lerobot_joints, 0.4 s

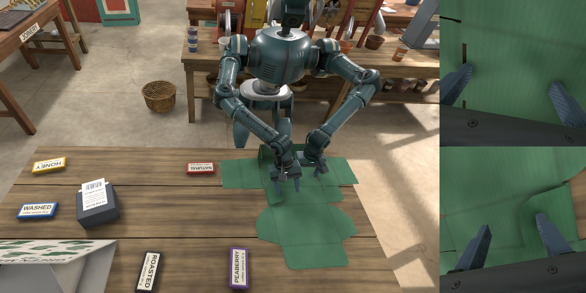R joints 86 13 -93 56 91 -62 43, 642 -33 47, 27 29 -92, 2 -96 -29, 62. L joints 103 9 -125 70 -65 64 -128, 539 61 15, 1 0 -100, 1 -100 0, 106. Torso joints 312. Base. Camera 1143 -341 828, -68 5 -73, 2 100 5
{"right_j1.pos": 86.0, "right_j2.pos": 13.3, "right_j3.pos": -92.8, "right_j4.pos": 56.0, "right_j5.pos": 90.8, "right_j6.pos": -61.7, "right_j7.pos": 43.4, "right_grip.pos": 56, "left_j1.pos": 102.6, "left_j2.pos": 9.4, "left_j3.pos": -125.4, "left_j4.pos": 70.3, "left_j5.pos": -65.1, "left_j6.pos": 64.2, "left_j7.pos": -128.2, "left_grip.pos": 96, "t1.pos": 312.4, "forward.pos": 0.0, "left.pos": 0.0, "turn_left.pos": 0.0}

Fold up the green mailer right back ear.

{"right_j1.pos": 84.8, "right_j2.pos": 12.4, "right_j3.pos": -92.6, "right_j4.pos": 54.5, "right_j5.pos": 90.7, "right_j6.pos": -60.9, "right_j7.pos": 42.7, "right_grip.pos": 56, "left_j1.pos": 100.9, "left_j2.pos": 9.3, "left_j3.pos": -125.7, "left_j4.pos": 69.9, "left_j5.pos": -65.2, "left_j6.pos": 63.3, "left_j7.pos": -129.0, "left_grip.pos": 96, "t1.pos": 311.8, "forward.pos": 0.0, "left.pos": 0.0, "turn_left.pos": 0.0}
